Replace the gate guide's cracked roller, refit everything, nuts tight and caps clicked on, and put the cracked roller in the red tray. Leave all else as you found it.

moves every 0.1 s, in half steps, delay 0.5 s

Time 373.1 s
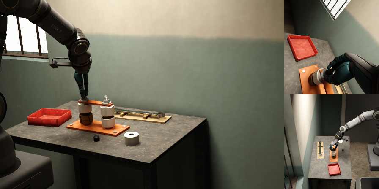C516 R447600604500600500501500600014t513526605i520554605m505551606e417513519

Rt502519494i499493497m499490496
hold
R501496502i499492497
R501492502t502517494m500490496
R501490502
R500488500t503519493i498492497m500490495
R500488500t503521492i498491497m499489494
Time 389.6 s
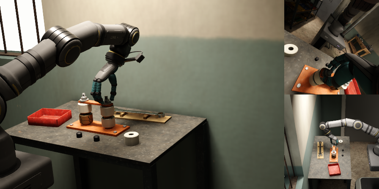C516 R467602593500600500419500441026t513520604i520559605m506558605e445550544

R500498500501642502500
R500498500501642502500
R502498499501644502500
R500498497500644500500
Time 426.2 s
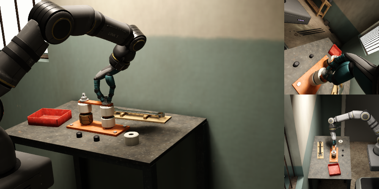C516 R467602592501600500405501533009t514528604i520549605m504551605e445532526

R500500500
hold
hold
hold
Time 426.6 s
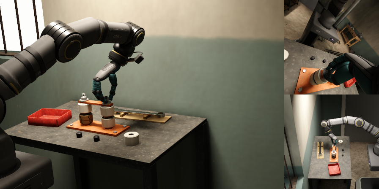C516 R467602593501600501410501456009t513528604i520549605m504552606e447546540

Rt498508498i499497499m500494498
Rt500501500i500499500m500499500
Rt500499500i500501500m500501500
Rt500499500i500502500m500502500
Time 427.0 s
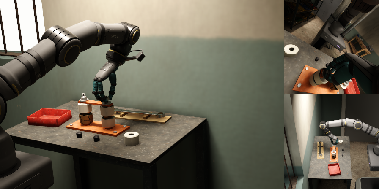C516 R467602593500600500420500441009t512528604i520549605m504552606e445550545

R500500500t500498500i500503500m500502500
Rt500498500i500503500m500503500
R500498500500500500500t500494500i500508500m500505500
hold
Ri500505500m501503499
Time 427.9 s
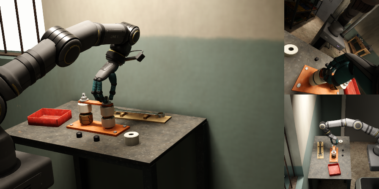C516 R467601593500600500419500441023t513522604i520557605m504558606e445550545

R502498499500556500500
R502498499500598500500
R502498499501628502500
R500498500501638502500
R499498498501642502500
R499498498501642502500
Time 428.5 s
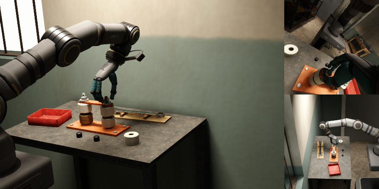C516 R467601593500600500419500442026t513520604i520559605m505559605e445550545

R500498497501642502500
R502498499501642502500
R502500499500640500500
R502500499500640500500
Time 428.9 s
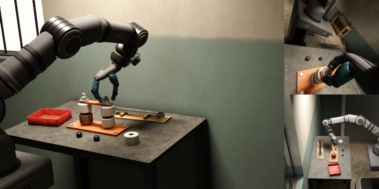C516 R467601593501600500400501499026t513520604i520559605m505559605e448541534

R502500499500640500500
R503500498502634499500
R502500499502614499500
R502498499502596499500
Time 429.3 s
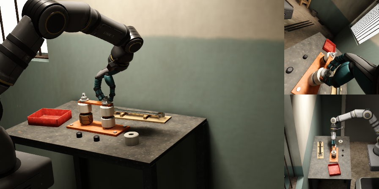C516 R467601593500600500430500571026t513520604i520559605m505559605e441526520

R500498500502582499500
R500498503500578500500
R500498503500574500500
R500498503501574502500
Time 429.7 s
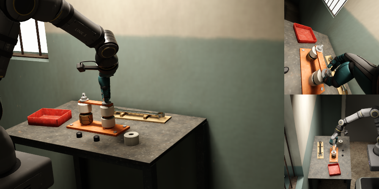C516 R467601593499600499502501600026t513520604i520559605m505559605e426515515

R501498502502574499500
R501498502502588499500
R504498502500608497500
R504498502500626497500
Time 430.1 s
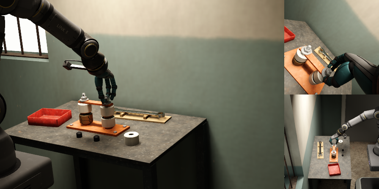C516 R467602592500600499551501586026t513520604i520559605m505559605e416512516

R504498502500636497500
R503498500499640498500
R500500500499640498500
R498500501500610500500
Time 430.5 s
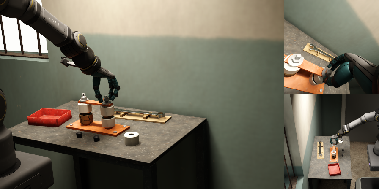C516 R466602592499600500582501558026t513520604i520559605m505559605e409513521

R497502502500566500500
hold
hold
hold
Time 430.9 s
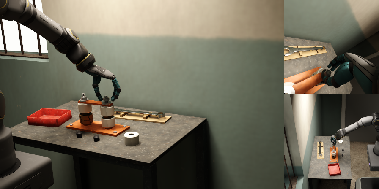C516 R467601592500600500599500488026t513520604i520559605m505559605e405517533

Ri500499500m500499500
Rt500506500i500494500m500494500
Rt500508500i500491500m500492500
Rt500504500i499498500m500499500
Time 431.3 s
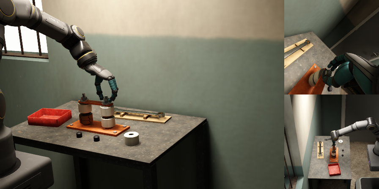C516 R467601593500600500582500443026t513520604i520559605m505559605e406524543

Ri499498500m500498500
Rt500499500i500497500
Rt500504499i500496499m500496499
Rt501509498i499495499m500495499
R502500499500498500500t501511497i499495498m500495498
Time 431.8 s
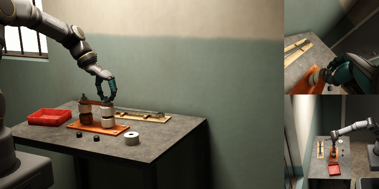C516 R467601593500600500582500443015t513525604i521553605m505553605e406524543

R502498499500470500500t501509498i499496499
R502498499500430500500i499495499m499495498
R502498499500392500500t500509497
R500500497500374500500t500511497m500495498
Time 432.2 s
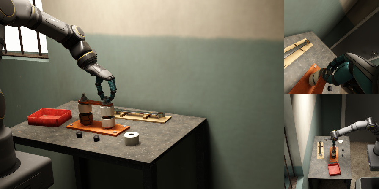C516 R467601593500600500582500443013t513526604i520550605m505552605e406524543

R500500497500368500500m500495498
R500500497500368500500
R500500497500380500500
R502500499500400500500
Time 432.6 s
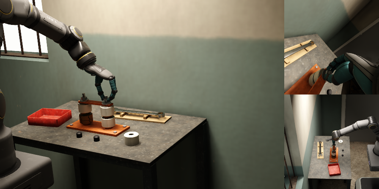C516 R467601593500600500595500470011t513527604i519549605m505551605e405520537

R503498498502416499500
R504500499502426499500
R506500498502428499500
R506500498500430500500
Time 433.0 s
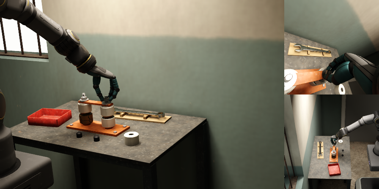C516 R467601593499600500594501534010t513527604i519549605m505551605e407514526

R504498499500428500500
R504500499500422500500t498510497i499494498
R504500499501402502500
R506498501501384502500
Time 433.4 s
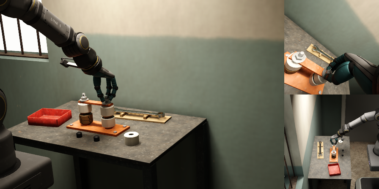C516 R466601593500600500563500578010t514528604i520550605m505551605e413512518

R506498501502372503500
R504498502502368503500
R504500502502366503500
R504500502501366502500
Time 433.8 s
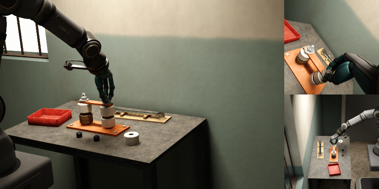C516 R466601593501600499531501595010t514528604i520550606m505551605e418513516

R504500499501366502500
R504500499498384501500
R504500499498422501500
Rt497510496
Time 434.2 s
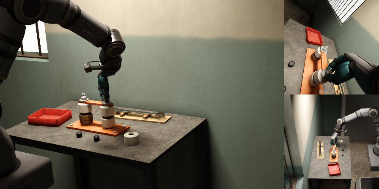C516 R466601593501600499462501592010t513528604i520549605m505551605e432518516

hold
hold
hold
R502496503
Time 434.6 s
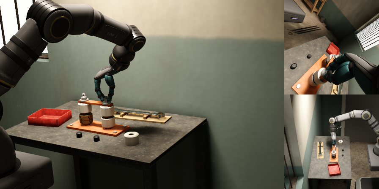C516 R467601592500600500410500544010t513527604i520549605m505551605e445530524

R502492503501500502500
R502486503t499509498i500495498
R502480503
R501478502
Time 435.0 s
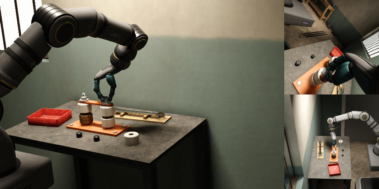C516 R467601592500600500406501535010t512528604i520549605m505552605e447534526

R501476502
R501480502
R501484502t500509497i499497499
R501490502
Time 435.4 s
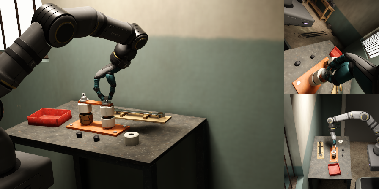C516 R467600592500600500406500534010t512528604i520549605m505552605e446534526

hold
hold
hold
R512492496500508500500t502509497i499498499
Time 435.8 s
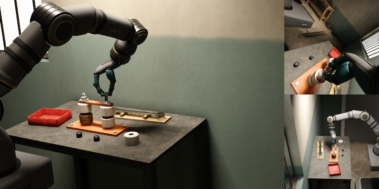C516 R467597593500600500406500535010t511528604i520548605m505552605e446533526

R527484490500516500500t502508498m500494498
R551474482500530500500
R571472475500542500500t501507498m500495498
R583488471500550500500t500507498
R589514469500554500500i500498500
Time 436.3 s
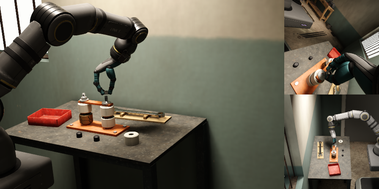C516 R467596593500600500406500535010t511528604i520548605m505552605e446533526

R588548471500554500500
R586572472500552500500
R582586472500550500500i499498499
R582590472500550500500
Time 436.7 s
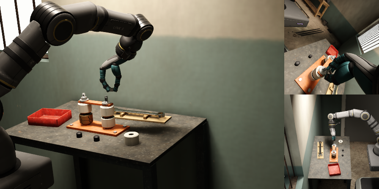C516 R473593591500600500412500547010t512527604i520549605m505552605e446532524

R582590472499550498500
R579588472499548498500
R568584478500542497500
R553576481502534499500
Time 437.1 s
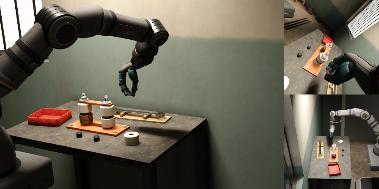C516 R488598586500600500430500571010t512527604i520549605m505552605e450534521

R535560490
R518544494500510500500
R506528498
R500516500
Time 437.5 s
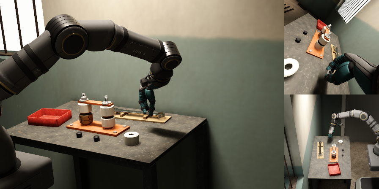C516 R501613582500600499453500588010t512527604i520549605m505552605e455541519

hold
hold
hold
hold
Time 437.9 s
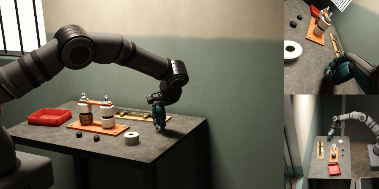C516 R508624579500600500466500594010t512527604i520549605m505552605e459546518

hold
R498502501
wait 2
Rt501505499i500499500m500496499
Rt500502500m500499500
Rt500499500i500501500m500501500
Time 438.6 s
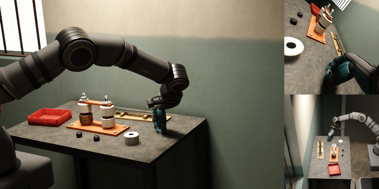C516 R508626579500600500467500594010t512527604i520549605m505552605e459547518

Rt500499500i500501500
Rt500498500i500502500m500502500
Rt500497500i500503500m500503500
Rt500493500i500508500m500506500
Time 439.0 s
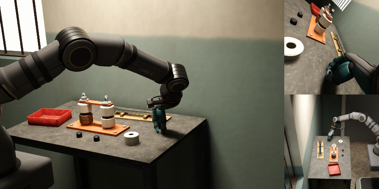C516 R508626579500600500467500594011t512527604i520549605m505552605e459547518

Rt501491500i500508500m500508500
Rt501491500m500508500
Rt501492500i500504500m500506500
Ri500503500
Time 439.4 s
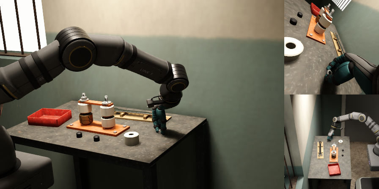C516 R508626579500600500467500594013t512526604i520551605m505554605e459547518

Ri500503500
R498500501t500501500i500502500
R498494501500502500500t500506500i500498500m500498500
R497484502500506500500t500510499i500496500m500496500
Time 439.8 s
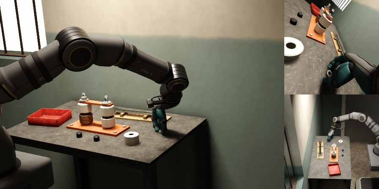C516 R508626579500600500467500594030t513518604i520558605m505562605e459547518

R488466507500522500500
R474448512500542500500t500507499i499497500
R455434520500568500500t500496501i500503500m500500501
R439426525500590500500
R430424529500606500500
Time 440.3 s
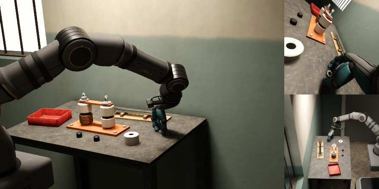C516 R508626579500600500467500594030t513518604i520559605m505562605e459547518

R427426529499610498500
R435432526500602500500
R442440523502588499500
R449444522503578500500
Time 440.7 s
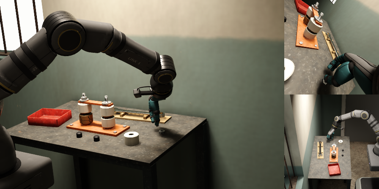C516 R502616582500600500499500600025t513522604i520558605m505560605e449532516

R452448523503574500500
R452450523501574502500
R454452522500574500500
R449456522498582501500
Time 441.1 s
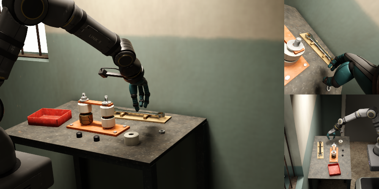C516 R492606586500600499549501587028t513519604i520560605m505560606e433520519

R441462528499596498500
R434472531499608498500e427526566
R428486533498616497500
R425498533499618498500
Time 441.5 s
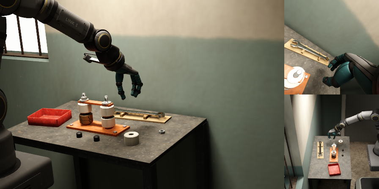C516 R484598589499600500580501559028t513519604i520560605m505560606e416515523

R423506534499618498500
R423510534500618500500
R425512533500616500500
R425514530498614501500
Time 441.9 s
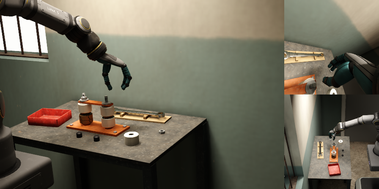C516 R474592593499600500599501510028t513519604i520560605m505560606e404515530

R427514529500610503500
R437518526500596503500
R451522521500576503500
R469526512500550503500
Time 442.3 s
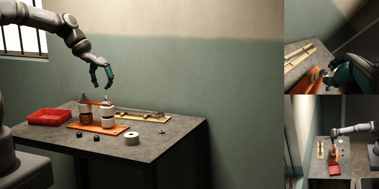C516 R462592598501600501584500446028t513519604i520560605m505560606e396525545

R485532506500528503500
R494532502
R500532500
R502526499
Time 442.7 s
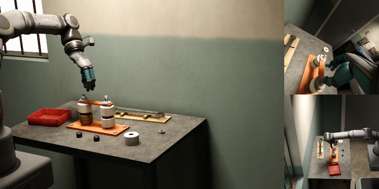C516 R450594603501600500539500408028t513519604i520560605m505560606e398539557

R502518499
R502510499
hold
hold
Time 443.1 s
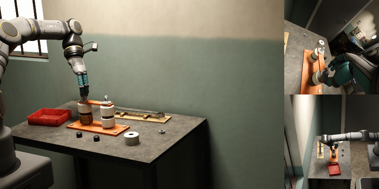C516 R447599605501600500523500403028t513519604i520560605m505560606e402545561

hold
R502500499
hold
hold
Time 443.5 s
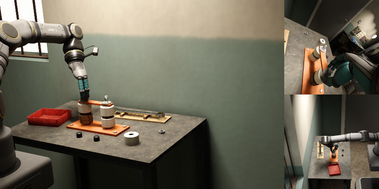C516 R447602604500600500523500403028t513519604i520560605m505560606e402546561

R503500498
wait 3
Rt500501500i500501500m500498499
Rt500506500i500495500m500493499
Rt500511500i500490501m500489500
Ri500489500m500493500
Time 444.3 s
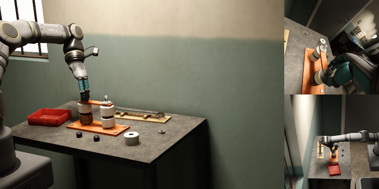C516 R448603604500600500523500403028t513519604i520560605m505560606e402546561

Rt500504500i500495500m500501500
Rm500497498
Rt501510496i499496498m500492497
Rt501517494i498491497m499488496
Rt502522491i498489496m499486494
R500500500501496502500
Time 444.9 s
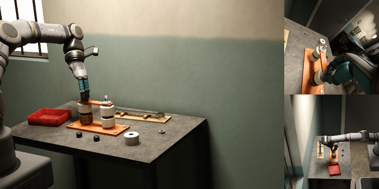C516 R448602604500600500523500403016t513525605i520552606m506555607e402546561

R500500500501490502500
R500500500500480500500
R500500500500468500500
R500500500500452500500
R501500502500436500500
R503500500500414500500
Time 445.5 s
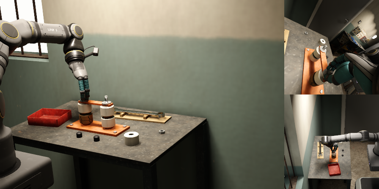C516 R448602604500600500524500403014t513526605i520551605m505555606e402546561

R503500500500390500500
R503500500500370500500
R503500500500358500500
R501500502500356500500
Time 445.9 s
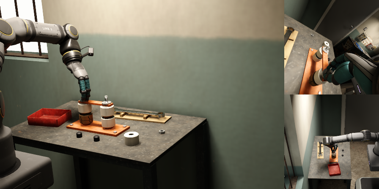C516 R447602604500600500542500409014t515526605i520552605m505554606e398543559

R502500499500356500500
R500500497500356500500
R500502497500356500500
R500502497501370502500
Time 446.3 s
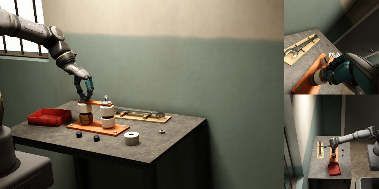C516 R448602604500600500586500449014t517526605i520551605m504554606e390532551

R500500497503390500500
R502500499502410499500
R503500498502420499500
R503500498500426500500
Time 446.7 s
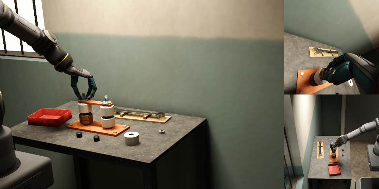C516 R448602604500600499596501529014t515526605i520551605m505554606e392519535

R506500498500426500500
R506500498498426501500
R504500499500422503500
R504500499500404503500
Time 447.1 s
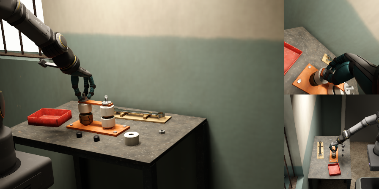C516 R447602604500600500560500580014t514526604i521551605m505555606e403513524

R504500499501382504500
R503500500501364504500
R503500500501358504500
R503500500500356503500
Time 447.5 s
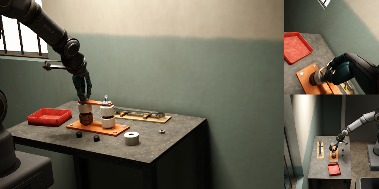C516 R447602604501600499522501598014t514526604i521551605m505555606e412513520

R504500499500356503500
R504500499500356503500
R504500499500356503500
R504500499498358501500
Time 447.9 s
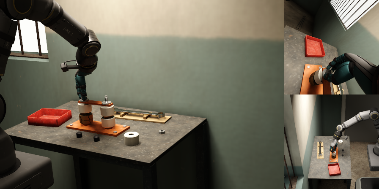C516 R447602604501600499458501591014t515527604i521551605m504555606e423516522

R504502499498358501500
R504502499497358500500
R503500500497364500500
R503500500497402500500
